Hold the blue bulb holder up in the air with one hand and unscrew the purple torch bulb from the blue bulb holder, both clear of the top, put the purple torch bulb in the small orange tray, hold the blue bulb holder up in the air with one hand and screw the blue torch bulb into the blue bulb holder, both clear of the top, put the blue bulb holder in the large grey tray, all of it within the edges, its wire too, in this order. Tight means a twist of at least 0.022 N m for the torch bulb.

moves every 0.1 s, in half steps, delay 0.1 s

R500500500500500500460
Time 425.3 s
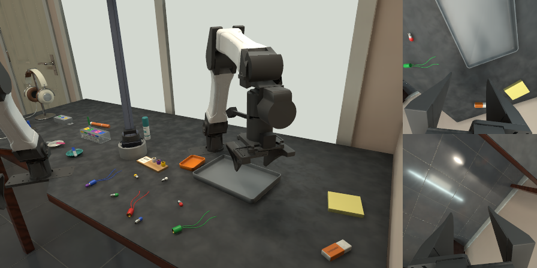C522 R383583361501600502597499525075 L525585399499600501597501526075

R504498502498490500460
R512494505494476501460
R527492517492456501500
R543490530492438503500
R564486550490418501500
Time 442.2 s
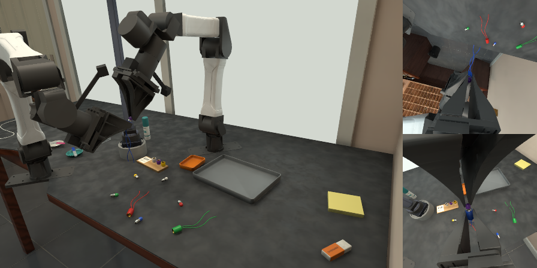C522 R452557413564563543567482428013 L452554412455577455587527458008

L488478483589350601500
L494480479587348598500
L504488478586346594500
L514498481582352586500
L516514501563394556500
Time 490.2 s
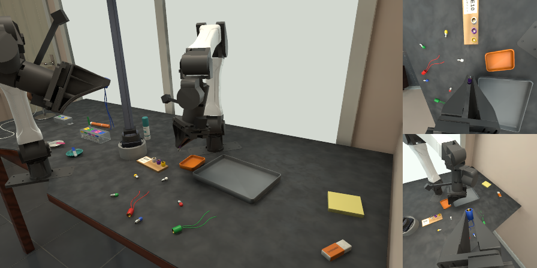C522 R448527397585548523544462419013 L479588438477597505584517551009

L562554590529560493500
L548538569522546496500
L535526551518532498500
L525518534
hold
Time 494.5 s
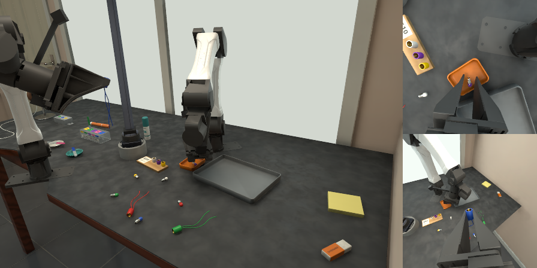C522 R448527396585548522543462418013 L486601451485595526597509523024

R474478476500510496500 L498440430476536502500
R479476484500508496500 L484440392463544505500
L467442356451552508500
L455448333443556509500
L448454322437558510500
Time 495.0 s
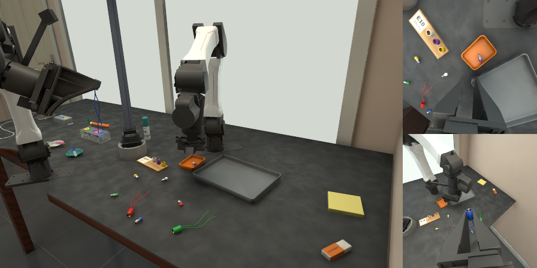C522 R445527392586549517538462416013 L482590434484598509599516500024

R493478507501500494500 L442466320433558510500
L436480319431558508500
L428504323431558506500
L419528328433556504500
L422556348440554500500
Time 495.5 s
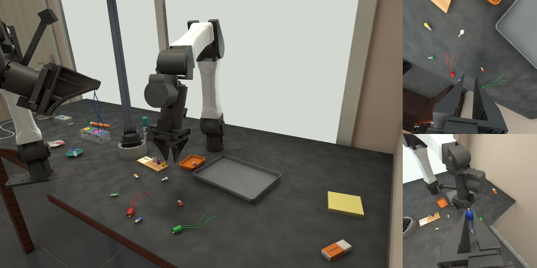C522 R445527392586549517538463416013 L471585405476595479592516464024

L426576369446550499500
L434578389454546498500
L442576412460538496500
L454564434470530497500
L462548450478522498500
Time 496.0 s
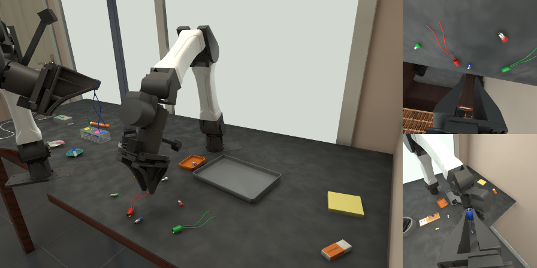C522 R445527392586548517538463416013 L458598386467587464578503437024

L475532466484516499500
hold
hold
L494516495496504498500
hold
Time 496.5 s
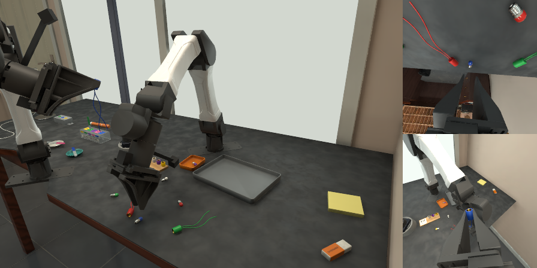C522 R445527392586548517538463416013 L456600382465584459574499433024

L498518502
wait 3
L499520494500498498500
L499526488498496498500
L501540486498492500500
L503554490500490500500
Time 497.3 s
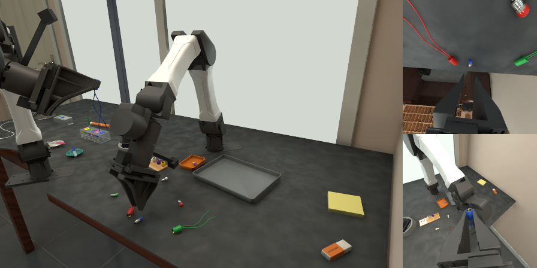C522 R445527392586548517538463416013 L455600381465584458574498433024

L506564499502490500500
L510566505504490498500
L508558505504490498500
L506546501
L504536498502492500500
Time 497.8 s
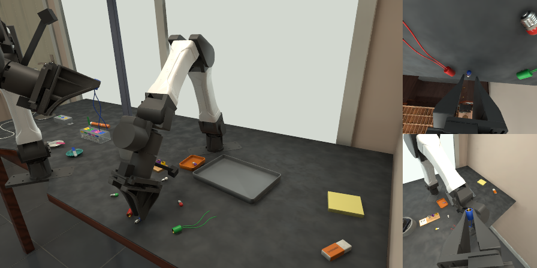C522 R445527392586548517538463416013 L456609381467585458577499436024

L504528498
L504528498
hold
hold
L504516496500500498500
L507506495498502496500
L507504495
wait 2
L507504495498502496476
hold
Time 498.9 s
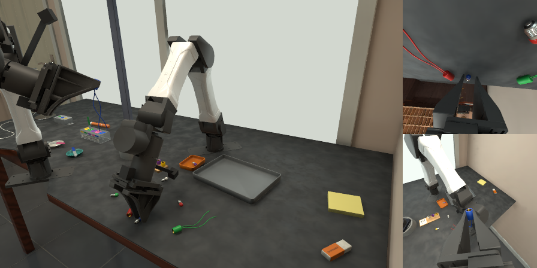C522 R445527392586548517538463416013 L456609381467585458578499437024

hold
L507504495500500496500
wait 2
L504482498
L504462500502500500500
L500442502504496504500
L496424502503490514500
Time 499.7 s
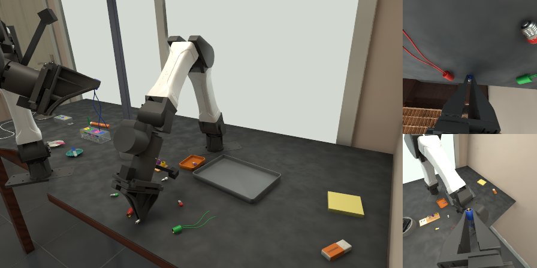C522 R445526392586548517538463416013 L457609382468585459577499436008

L488404505505478529500
R496478504498502496500 L479388510510468545500
R503474484489506493500 L474384518518458562500
R513476469479510492500 L471388529527450577500
R524504478471502491500 L472388544538444590500
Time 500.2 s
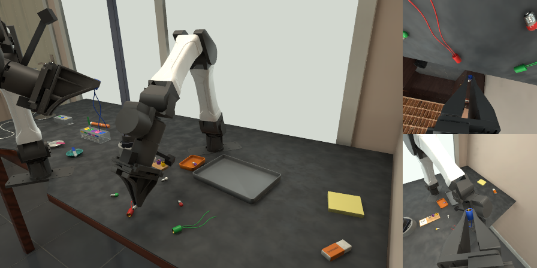C522 R445526391586548517538463415013 L455595383459581458584515447008

R535540493460490494500 L476388560549442599500
R542574504446478495500 L481388573559444604500
R547600510432466494500 L485380575565446606500
R551616511420458493500 L489372575567452607500
R552628507415456490500 L497368576565460604500
